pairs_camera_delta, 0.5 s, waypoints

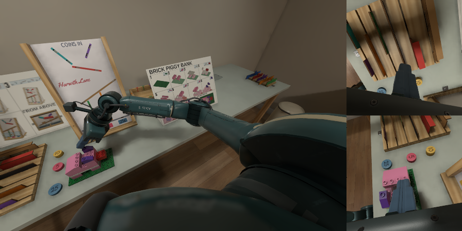R -339 107 425, -65 73 21, -47 -61 64, 0. L -626 115 347, -2 73 68, 1 -68 73, 0. Base. Head -30 43. Camera 483, 0 -73 -68

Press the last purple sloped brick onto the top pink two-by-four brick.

R: position x=+0 y=+5 z=+5 rotation rx=+0.1 ry=+0.6 rz=-0.6 grip=+1 | L: position x=+0 y=+0 z=+0 rotation rx=-0.1 ry=+0.5 rz=-0.6 grip=+1 | base forward=+0 left=+0 turn_left=+0.0 | head pan=+0.2 tilt=+0.0
